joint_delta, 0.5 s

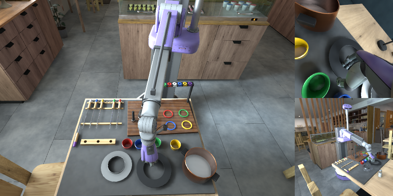R joints 0 75 282 8 -60 -28, 812 23 34, -32 -14 -94, 85 38 -35, 33, tips 15 24 122, 24 71 123, 6 72 123, -9 31 78, -19 32 71. Torso joints 697. Base. Camera 1182 55 841, -68 -11 -72, -19 98 3

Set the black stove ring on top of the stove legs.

R500498500499498501491t500505500i500498500m500495500r500501500l500501500 B500500500
